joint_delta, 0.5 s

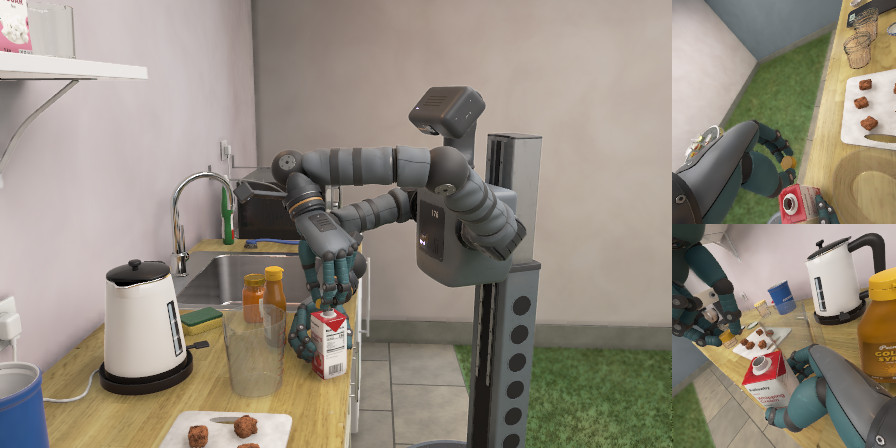R joints 80 -2 -93 88 -160 45 -39, 452 275 49, 1 87 -49, 100 -1 0, 50, tips 16 11 125, 21 75 125, 4 77 125, -12 77 122, -28 73 109. L joints 132 29 -135 66 103 -113 128, 473 327 157, 0 0 -100, 36 -93 0, 15, tips 15 -33 124, 25 -63 126, 6 -63 125, -10 -43 55, -22 -42 51. Torso joints 538. Camera 700 1120 474, -29 -93 -23, -95 30 0

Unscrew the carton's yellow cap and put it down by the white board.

R504509504524499523508532t499487500i500520500m500518500r500518500l500522497 L422625555461303652240485t503478491i497513495m500510496r500500500l501500500
